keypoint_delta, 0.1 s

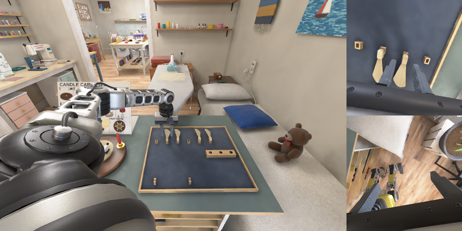R 405 85 -166, 0 100 0, 64 0 -77, 110. L -33 478 540, 0 100 -6, -100 0 -1, 36. Base. Head 50 34. Camera 539, 0 56 83, 100 0 0

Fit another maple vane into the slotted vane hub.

R500500500 L498513500516501500492499500 B500500500
